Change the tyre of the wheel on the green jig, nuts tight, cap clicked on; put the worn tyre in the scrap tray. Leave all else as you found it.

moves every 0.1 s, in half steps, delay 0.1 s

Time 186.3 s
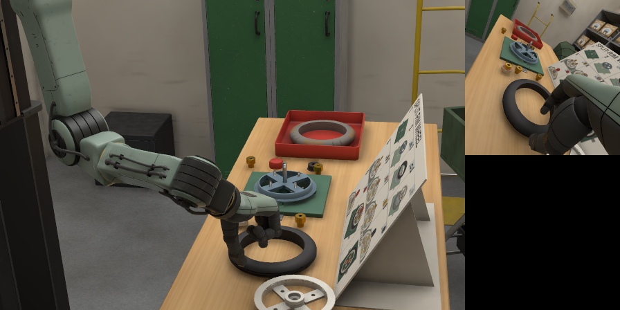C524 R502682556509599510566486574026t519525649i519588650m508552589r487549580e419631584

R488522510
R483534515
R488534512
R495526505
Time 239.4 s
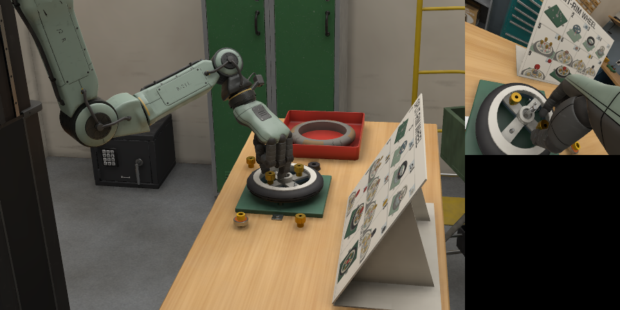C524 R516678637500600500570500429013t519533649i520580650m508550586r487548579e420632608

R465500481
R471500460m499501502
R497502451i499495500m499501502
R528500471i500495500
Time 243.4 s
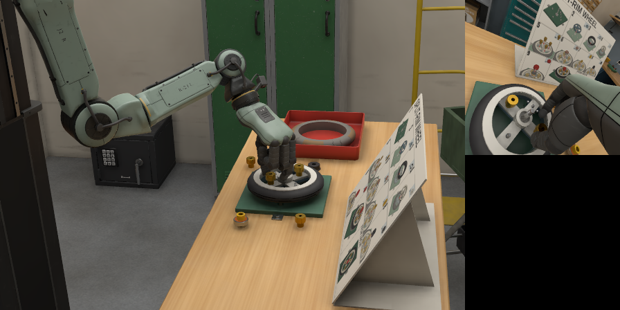C524 R517678635500600500570500429016t518531649i521579650m508552590r487548579e420632608

R455500491t501502500
R468498463
R499502453t499499500i499495499
R530500471i499495499
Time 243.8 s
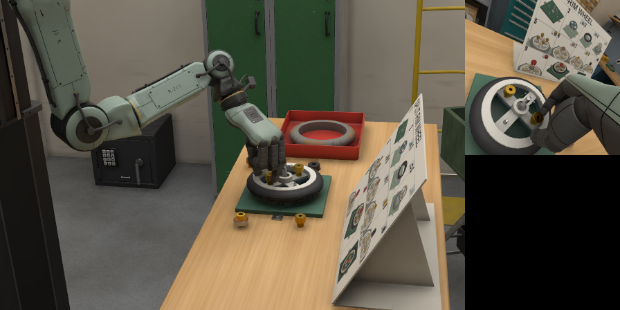C524 R511678633500600500570500429014t520534649i521581650m508552590r487548579e415633605

R545500509i500498500
R532500537
R499500547t505505500
R470500527t504506500
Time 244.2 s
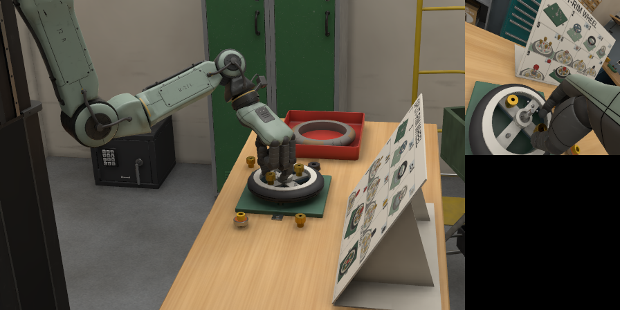C524 R517678635500600500570500429016t518531649i521579650m508552590r487548579e420632608

R455500489t501502500
R468498463i499500500
R499502453t499499500i499496499
R530500473i500496499
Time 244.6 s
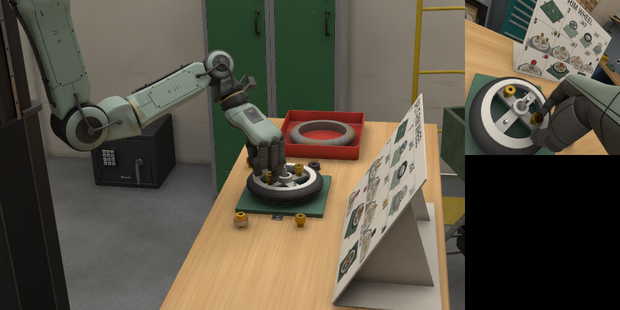C524 R511678632500600500570500429014t520534649i520581651m508552590r487548579e415633605

R545500511
R532502537
R500500545t506505499
R470500527t505506499
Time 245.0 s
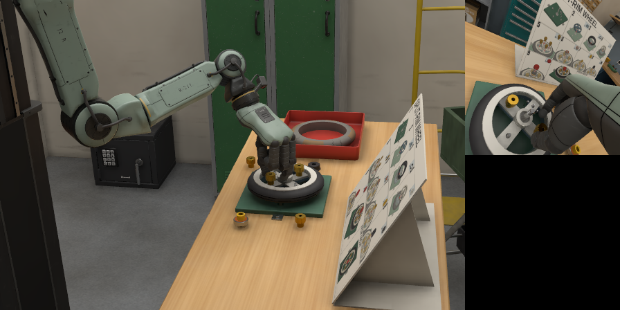C524 R517678635500600500570500429016t518531649i521579650m508552590r487548579e420632608

R455498491t501502500i500501500
R468498463
R499502453t499499500i499495499
R530500473
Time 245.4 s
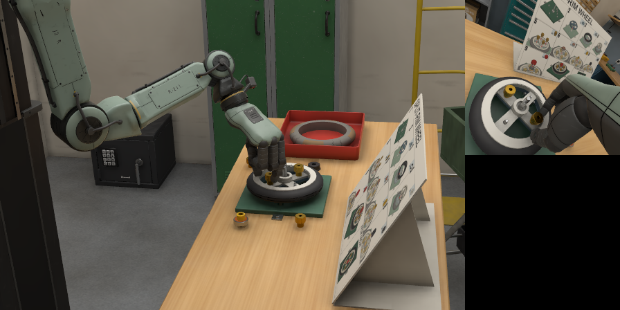C524 R511678632500600500570500429014t520534649i521581650m508552590r487548579e415633605

R545500509
R532502537
R500500545t505505500
R477500534t503506500
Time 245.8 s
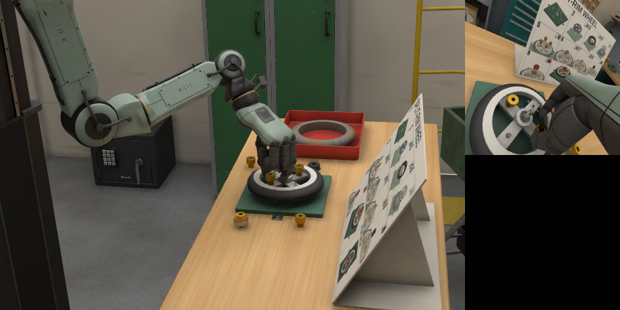C524 R517678635500600500570500429016t518531649i520579650m508552590r487548579e420632608

R481498517t501502500
R493498503
Rt500499500
Ri500499500
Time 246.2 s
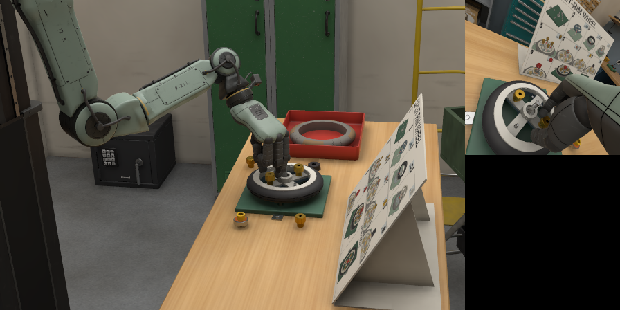C524 R514678638500600500570500429013t520534649i520580650m508552590r487548579e420632609

R491500492
R472500474
R473500460
R499502453
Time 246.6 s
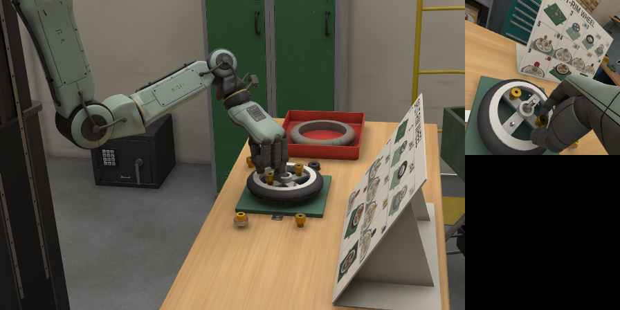C524 R512678635500600500570500429016t520533649i520584651m508552590r487548579e417632607

R528500471i500495499
R543500508i500499500
R532500537
R501500547t505505499
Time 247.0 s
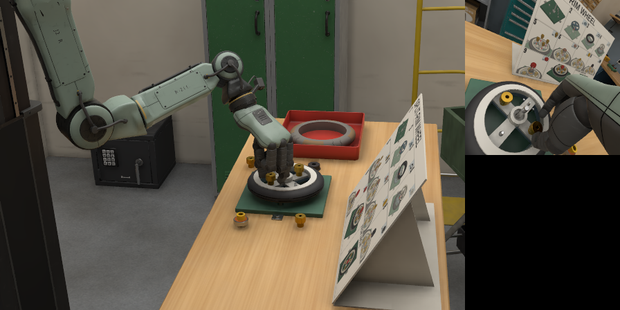C524 R517678633500600501570501429019t515528649i520579650m508552590r487548579e418632607

R470500527t504506499
R453500489t501502500
R468498463t499500500
R501502453t499499500
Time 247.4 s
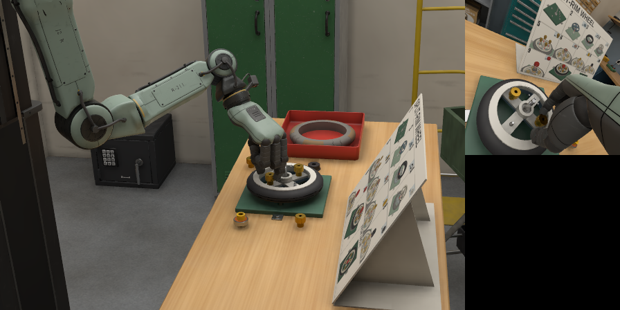C524 R512678635500600500570500429015t520534649i520584651m508552590r487548579e417632607

R532500473i500495499
R545500511i500499499
R530500536
R500500545t506505500i500501500
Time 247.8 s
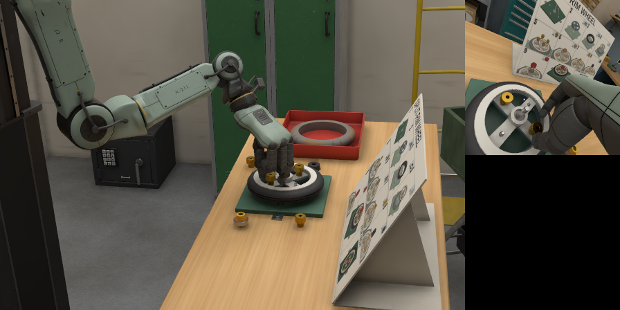C524 R517678633499600500570501429019t515527649i521578650m508552590r487548579e418632607

R470500527t504506500
R455500491t501502500
R468498463
R499502453t499499500i499495499
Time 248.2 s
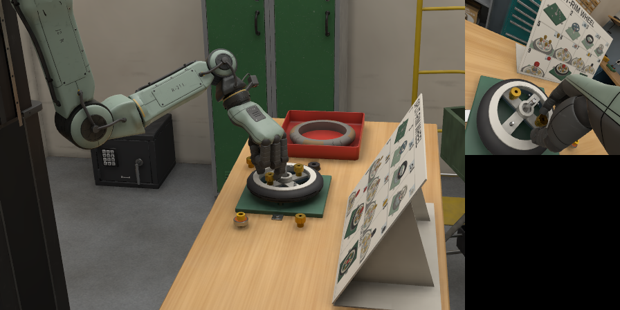C524 R512678635500600500570500429015t520534649i521585651m508552590r487548579e417632607

R532500473
R545500511
R532500537
R500500545
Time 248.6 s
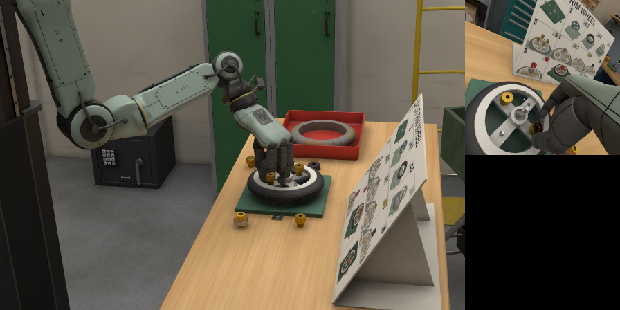C524 R517678633500600501570501429019t515528649i520579650m508552590r487548579e419632607

R468500527t504505499
R455500489t501502500
R470498464
R499502453t499500500
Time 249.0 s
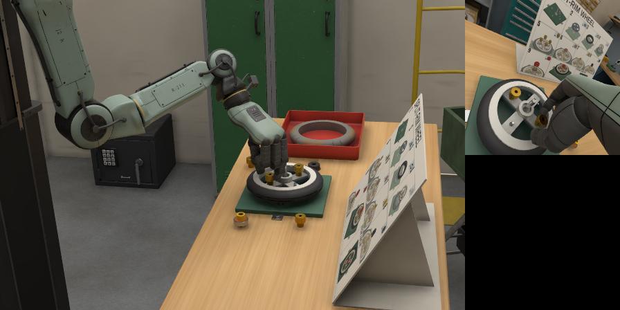C524 R512679635500600500570500429015t520534649i520584651m508552590r487548579e417632607

R530500473i500496499
R545500511i500499500
R532500537t501500500
R500500545t506505500
